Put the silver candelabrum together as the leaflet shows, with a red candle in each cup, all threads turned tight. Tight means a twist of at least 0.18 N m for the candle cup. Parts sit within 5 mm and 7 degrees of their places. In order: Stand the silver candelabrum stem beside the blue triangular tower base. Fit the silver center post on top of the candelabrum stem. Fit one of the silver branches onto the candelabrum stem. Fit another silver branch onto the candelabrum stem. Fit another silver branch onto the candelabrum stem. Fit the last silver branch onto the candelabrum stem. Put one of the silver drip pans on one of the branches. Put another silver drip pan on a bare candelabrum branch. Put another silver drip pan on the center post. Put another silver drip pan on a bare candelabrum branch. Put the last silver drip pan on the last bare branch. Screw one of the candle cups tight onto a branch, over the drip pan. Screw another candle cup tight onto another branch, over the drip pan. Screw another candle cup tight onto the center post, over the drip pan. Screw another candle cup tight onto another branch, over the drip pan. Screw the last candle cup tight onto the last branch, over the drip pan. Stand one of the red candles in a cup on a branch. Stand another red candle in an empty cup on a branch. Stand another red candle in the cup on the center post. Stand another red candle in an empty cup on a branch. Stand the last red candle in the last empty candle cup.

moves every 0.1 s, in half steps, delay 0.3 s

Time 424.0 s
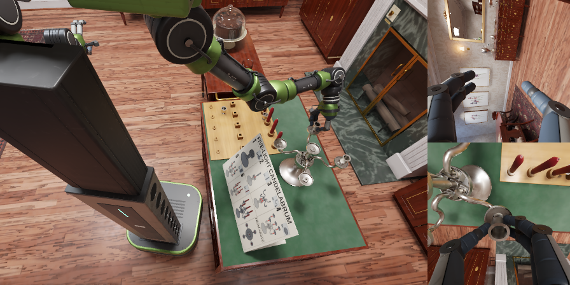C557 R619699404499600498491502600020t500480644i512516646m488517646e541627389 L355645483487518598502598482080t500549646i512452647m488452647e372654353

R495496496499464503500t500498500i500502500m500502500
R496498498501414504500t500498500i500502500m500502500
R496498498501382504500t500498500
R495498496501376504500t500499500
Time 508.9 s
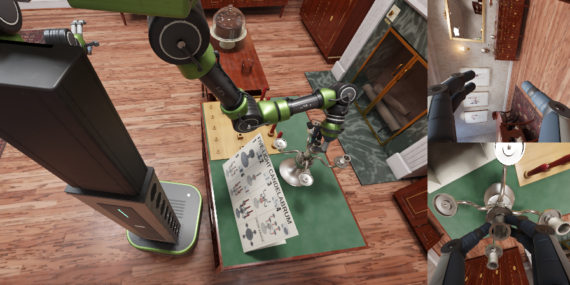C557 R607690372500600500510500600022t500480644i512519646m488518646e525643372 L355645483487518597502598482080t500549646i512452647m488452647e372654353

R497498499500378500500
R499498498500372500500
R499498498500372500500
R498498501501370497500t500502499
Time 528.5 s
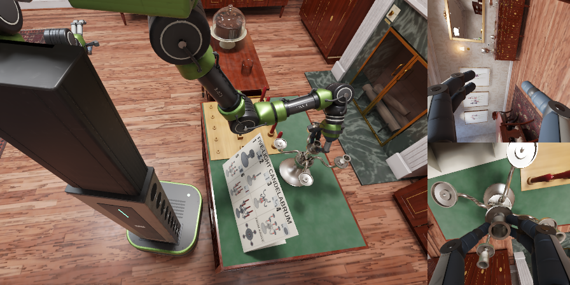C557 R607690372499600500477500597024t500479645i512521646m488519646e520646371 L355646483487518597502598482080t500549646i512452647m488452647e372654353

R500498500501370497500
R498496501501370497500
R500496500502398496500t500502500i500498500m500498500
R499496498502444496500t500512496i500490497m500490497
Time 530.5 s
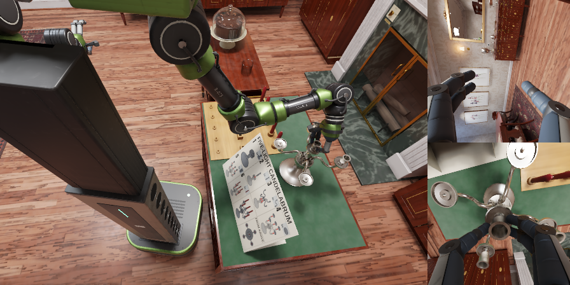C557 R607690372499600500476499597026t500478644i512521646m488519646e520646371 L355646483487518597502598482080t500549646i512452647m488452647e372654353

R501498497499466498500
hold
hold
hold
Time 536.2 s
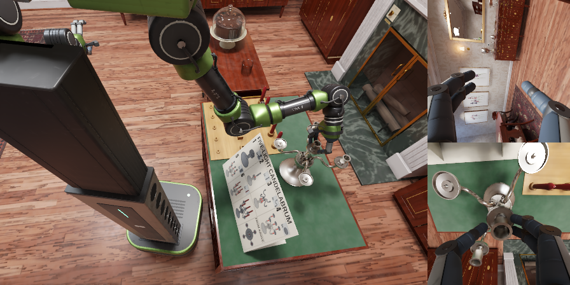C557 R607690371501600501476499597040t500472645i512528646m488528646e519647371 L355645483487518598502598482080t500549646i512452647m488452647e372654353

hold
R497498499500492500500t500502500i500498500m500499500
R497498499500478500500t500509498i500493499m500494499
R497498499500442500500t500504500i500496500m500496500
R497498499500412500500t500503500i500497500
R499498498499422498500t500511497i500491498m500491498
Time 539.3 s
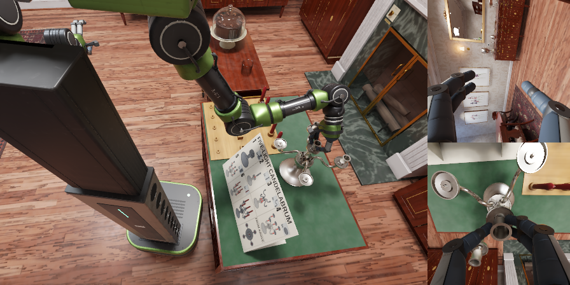C557 R607690372500600501476499597019t500483644i512518646m488519646e519647371 L355646483487518597502598482080t500549646i512452647m488452647e372654353

hold
R499494498
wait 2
Rt500512495i500489496m500489496
Rt500501500i500499500m500499500
Rt500499500i500501500m500501500
Rt500498500i500503500m500503500
Rt500497500i500504500m500503500
Rt500492500i500508500m500507500
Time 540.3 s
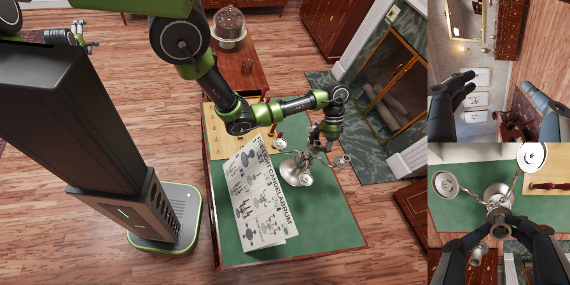C557 R608690372500600501476499597023t500481645i512520647m488521646e519646371 L355645483487518598502598482080t500549646i512452647m488452647e372654354

Rt500492500
Rt500494501m500504500
Rt500497501
hold
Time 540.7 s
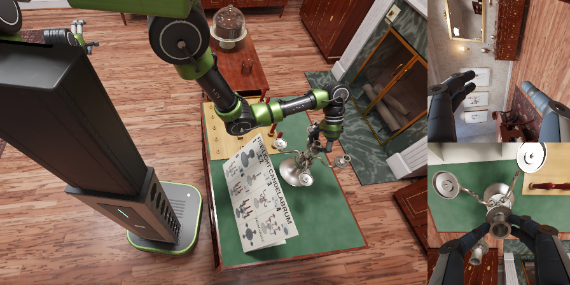C557 R608690372500600501476500597036t500474645i512527647m488527646e520646371 L355646483487518597502598482080t500549646i512452647m488452647e372654353

Rt500499500
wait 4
R496500498
hold
hold
hold
R497498499500486500500t500504500i500496500m500496500
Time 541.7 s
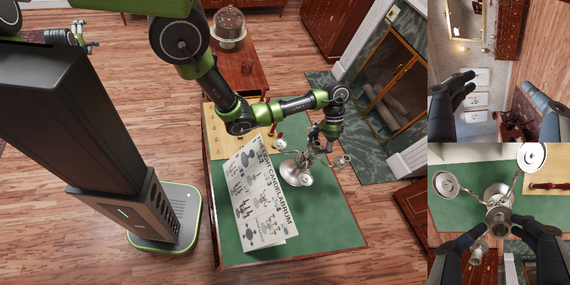C557 R607690372500600501476500597041t500471645i512529647m488528646e519646371 L355645483487518598502598482080t500549646i512452647m488452647e372654353

R497498499500466500500t500505500i500495500m500495500
R498498501500428500500i500495500
R497498499500394500500i500498500
R497498499500372500500t500511497i500492498m500492498
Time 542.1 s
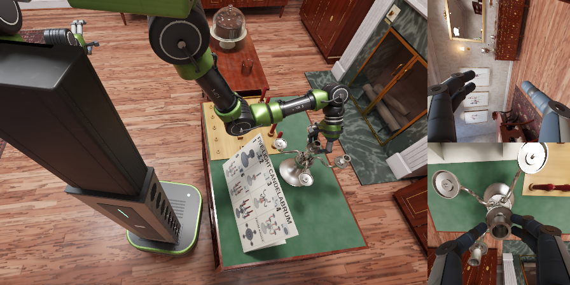C557 R607690372500600500469500595035t500474645i512526647m488525646e518647371 L355645483487518598502598482080t500549646i512452647m488452647e372654353

R499496498501370497500t500503500i500498500m500498500
R501496497499410496500t500510497i500492498m500492498
R501496497499466496500t500517493i500486495m500487495
R499498498501536497500t500523489i500481493m500482493
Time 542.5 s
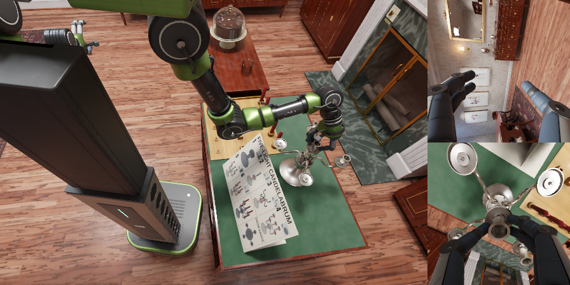C557 R607690372498600501418498557024t500480644i512521646m488520646e510650368 L355646483487518597502598482080t500549646i512452647m488452647e372654354

R498498497502592499500t500520491i500483494
R498496497500624500500t500520491i500483494
R498496497500638500500m500483494
R498496497497644499500t500519492
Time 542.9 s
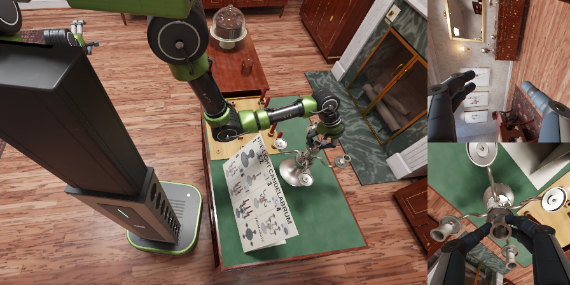C557 R607690372499600501420499560020t500482643i512519645m488519645e510651368 L355645483487518598502598482080t500549646i512452647m488452647e372654353

R498496497497638499500t500514494i500488496m500487496
R498496497496594501500t500505498i500496499m500496499
R498496497498536501500t500499500i500501500m500501500
R498496497498464501500
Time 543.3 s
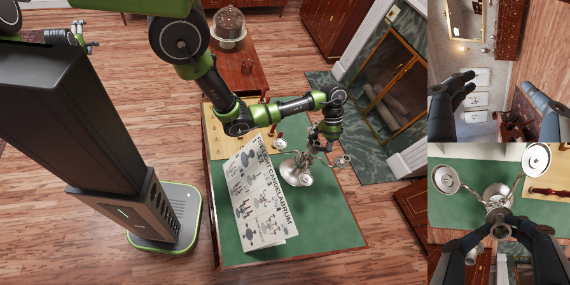C557 R607690372500600502486498599020t500482643i512519645m488519645e521646371 L355645483487518598502598482080t500549646i512452647m488452647e372654353

R497496499500410500500
R497498499500376500500
R497496499499362498500
R499498498499358498500t500502500i500498500m500499500
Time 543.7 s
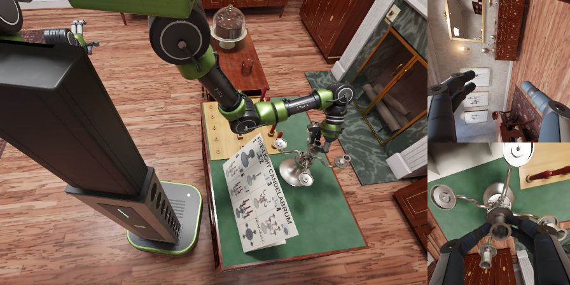C557 R607690372500600501483499599024t500480644i512521646m488521646e521646371 L355646483487518597502598482080t500549646i512452647m488452647e372654353

R499498498499366496500t500497502i500498501m500502501
R501498497499410496500t500506499i500495499m500495499
R499496498499466496500t500516494i500487496m500487496
R499496498501536497500t500525488i500481492m500480492
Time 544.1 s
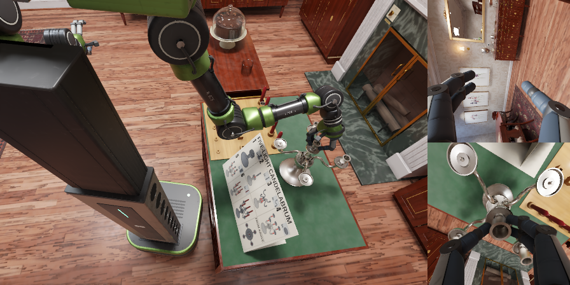C557 R607690372498600500418498557025t500479644i512520646m488521646e510650368 L355646483487518597502598482080t500549646i512452647m488452647e372654354

R497498499502590499500t500521491i500483494m500483494
R499496498500624500500t500518492i500484494
R498496497500638500500t500517493i500485495m500484495
R499496496498644501500t500516494i500486495m500485495
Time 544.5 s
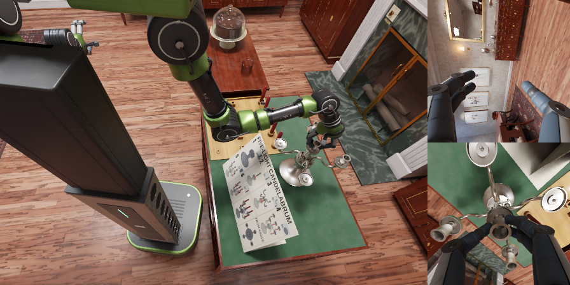C557 R607690372499600501420499560019t500482644i512518646m488519645e510651368 L355645483487518598502598482080t500549646i512452647m488452647e372654353

R498496497498638501500t500512496i500490497m500489497
Rt500504499i500497499m500496499
R498494497497536499500t500500499i500501500m500501500
R499496498497468499500t500499500i500503500m500501500
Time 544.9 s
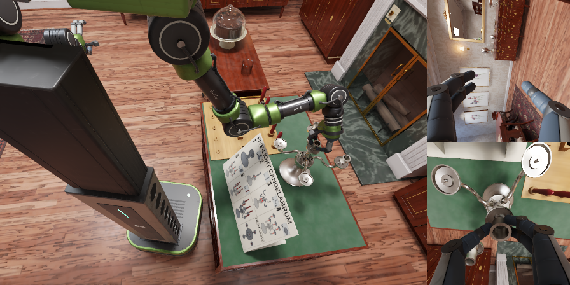C557 R607690372500600502485498599020t500482644i512518646m488519646e521646371 L355645483487518598502598482080t500549646i512452647m488452647e372654353

R499496498500420500500t500498499m500501499
R497498499500388500500t500499500i500502500
R499496498499384498500
R499496498499414498500
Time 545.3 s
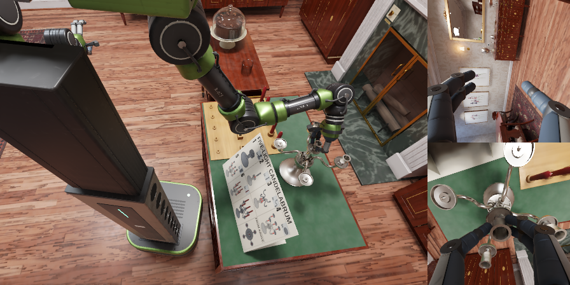C557 R607690372500600501484499599025t500479644i512520646m488522646e521646371 L355646483487518597502598482080t500549646i512452647m488452647e372654353

R499496498499452498500
R499498498
hold
hold
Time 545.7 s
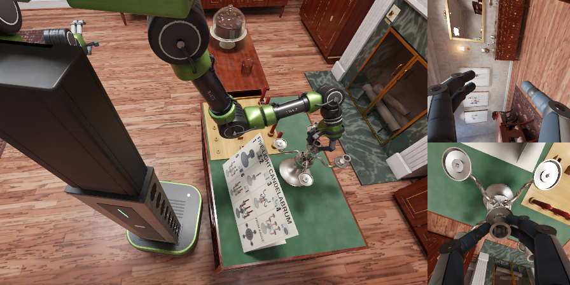C557 R607690372499600500436499577026t500479644i512521646m488522645e513649369 L355646483487518598502598482080t500549646i512452647m488452647e372654353

hold
R496500498i500499500
R497500499499502498500t500509498i500493498m500493499
Rt500512496i500490497m500490498
R497500499500506500500t500508498i500492498m500494499
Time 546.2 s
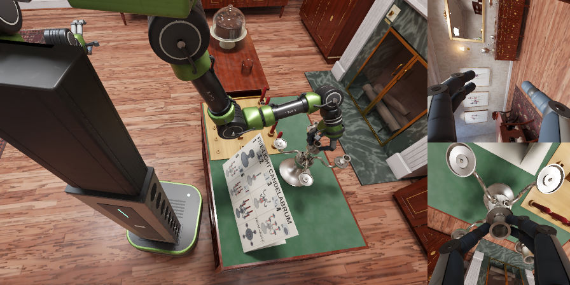C557 R608690372500600500434500575026t500479644i512521646m488522645e513649369 L355645483487518598502598482080t500549646i512452647m488452647e372654353

R497500499500526500500t500510496i500490497m500493498
R498500497500550500500t500512495i500489496m500491497
R498500497500568500500t500514494i500488496m500489496
R498498497500574500500t500516493i500486495m500487495
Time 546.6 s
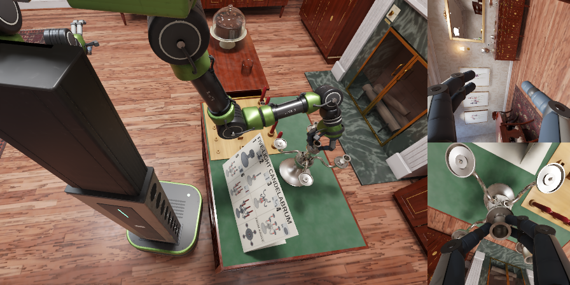C557 R607690372500600500438500578021t500481644i512519645m488519645e513649369 L355645483487518598502598482080t500549646i512452647m488452647e372654353

R497498499500556500500t500519492i500484495m500485495
Rt500521491i500483494m500483494
R499498498
Ri500486495
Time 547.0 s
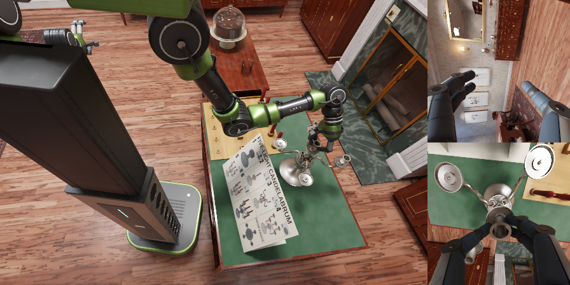C557 R607690372500600500470500595019t500482643i512517645m488520645e519647371 L355645483487518598502598482080t500549646i512452647m488452647e372654353

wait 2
Rt500510496i500493498m500491497
Rt500499500i500499500m500499500
Rt500498500i500501500m500501500
Rt500498500i500503500m500502500
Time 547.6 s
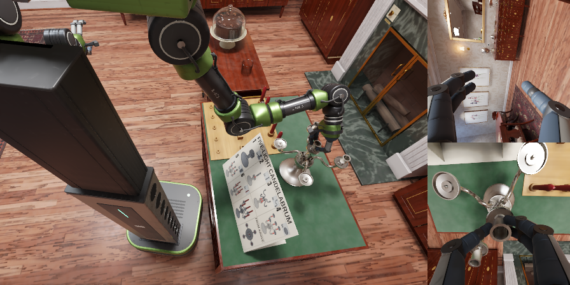C557 R607690372500600500475500597019t500482643i512516645m488520645e519646371 L355645483487518598502598482080t500549646i512452647m488452647e372654353

Rt500497500i500504500m500503500
Rt500494500i500509500m500506500
Rt500493502i500511501
Ri500507501m500504501
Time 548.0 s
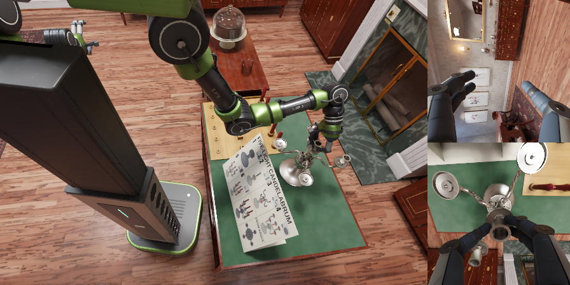C557 R607690372500600500476500597025t500479643i512519645m488523646e519646371 L355646483487518597502598482080t500549646i512452647m488452647e372654353

Rt500496501
hold
hold
hold
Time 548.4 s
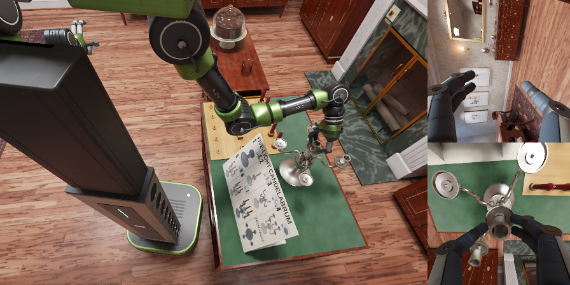C557 R607690372500600500476500597040t500471645i512528646m488528647e520646371 L355645483487518598502598482080t500549646i512452647m488452647e372654353

R497498499500492500500t500502500i500498500m500497500
R497498499500478500500t500505499i500497500m500496499
R497498499500442500500t500502501m500497500
R497498499500412500500t500506499i500496499m500495499
R497498499499422498500t500515495i500488497m500487497
R499496498t500504499i500497500m500497500
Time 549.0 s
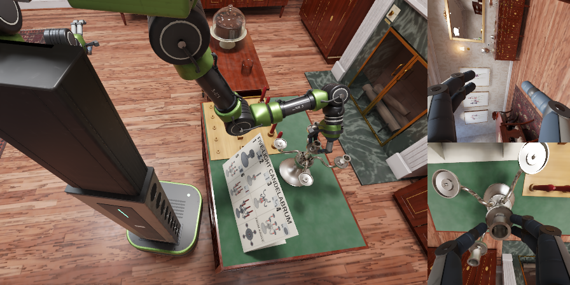C557 R608690372500600500469500595036t500474645i512526646m488526646e518647371 L355645483487518598502598482080t500549646i512452647m488452647e372654353

R499496498501482497500t500495502i500502501m500503501
Rt500493503i500504502m500505502
hold
Rt500499500m500501500
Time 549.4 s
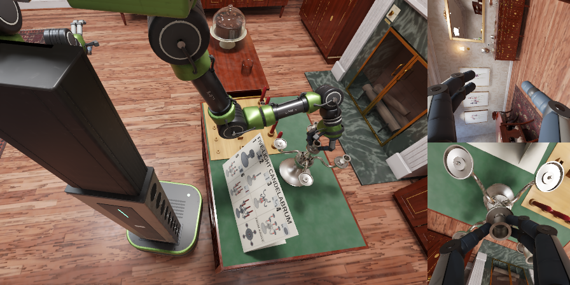C557 R608690372500600499435500576024t500480644i512521645m488520646e513649369 L355646483487518597502598482080t500549646i512452647m488452647e372654353

Rt500503499i500498499m500497499
R497498499501502502500t500510497i500493498m500492498
Rt500505500i500495500m500495500
Rt500503501m500496501
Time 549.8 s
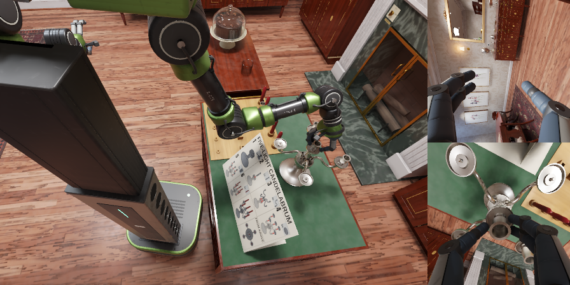C557 R608690372500600500435500576032t500475645i512524647m488523647e512650369 L355645483487518598502598482080t500549646i512452647m488452647e372654353

Rt500503500i500498500m500498500
Rt500514494i500490496m500490496
Rt500523489i500483493m500483493
R499500498t500524488i500481492m500481492
R498498497500514500500t500524489i500480492m500479492
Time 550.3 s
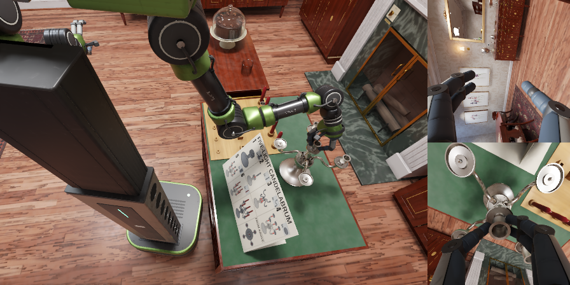C557 R608690372499600500435499576023t500480645i512520647m488519647e513649369 L355645483487518598502598482080t500549646i512452647m488452647e372654353

R498498497500538500500t500523489
R498498497500560500500
R498498497500574500500
R496498498499566498500
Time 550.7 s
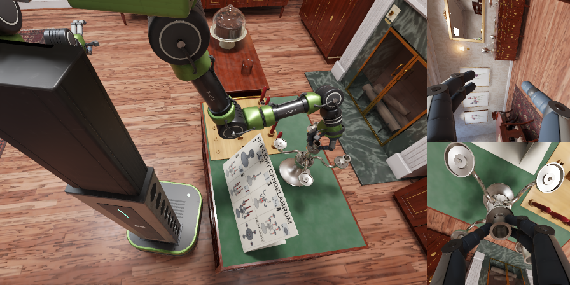C557 R608690372499600500438499579019t500483644i512519646m488518646e514649369 L355646483487518597502598482080t500549646i512452647m488452647e372654353

R497498499497544499500
hold
hold
R497498499500504500500
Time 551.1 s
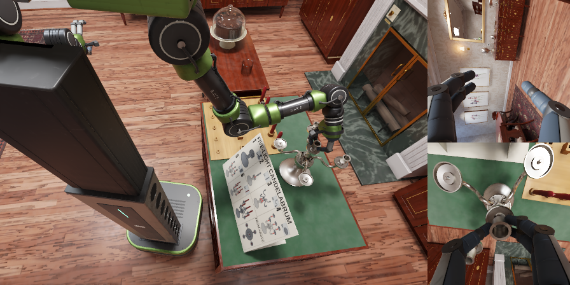C557 R608690372500600501470499595019t500482644i512518646m488518646e519647371 L355645483487518598502598482080t500549646i512452647m488452647e372654353

hold
Rt500518492i500485495m500484494
Rt500506498i500495499m500495499
Rt500499500i500501500m500501500
Rt500498500i500502500m500502500
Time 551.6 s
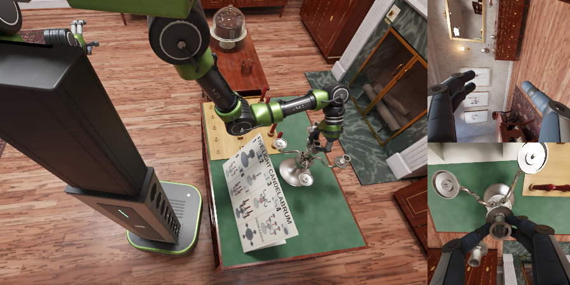C557 R607690372499600500475500597019t500482644i512518646m488518646e520646371 L355645483487518598502598482080t500549646i512452647m488452647e372654353

R499498498t500498500i500504500m500503500
Rt500497500i500504500m500504500
Rt500492500i500508500m500508500
Rt500492501
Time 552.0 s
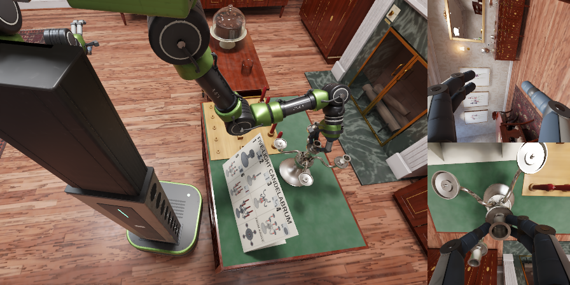C557 R607690372500600500475500597025t500479644i512521646m488521646e520646371 L355646483487518598502598482080t500549646i512452647m488452647e372654353

Rt500495501
hold
hold
hold
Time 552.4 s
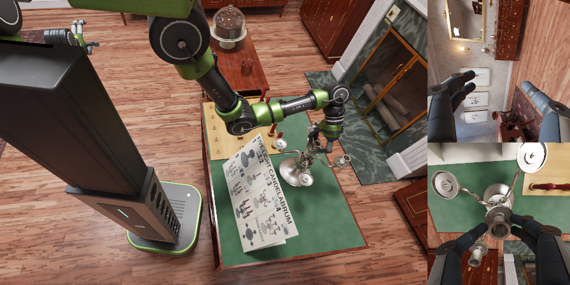C557 R608690372500600500476500597041t500471645i512528646m488528647e520646371 L355645483487518598502598482080t500549646i512452647m488452647e372654353

R496476498
R493454500
R471444510500496500500
R443452523500490500500
R413482539500484500500
R392510550500480500500
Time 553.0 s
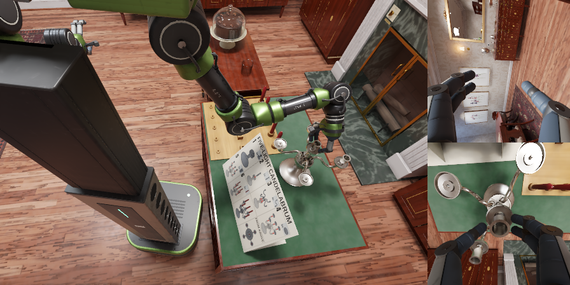C557 R607686372500600500476500597041t500471645i512529646m488528647e520646371 L355645483487518598502598482080t500549646i512452647m488452647e372654353

R384534560500478500500
R384544568501478502500
R391550575501476502500
R396552582501476502500
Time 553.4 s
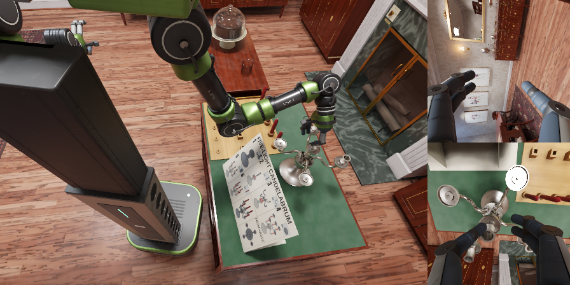C557 R593684379500600500467500594041t500471645i512529646m488529647e506652371 L355646483487518597502598482080t500549646i512452647m488452647e372654354

R402552587503476501500
R405552592503478501500
R407550595503478501500
R410552599500478500500
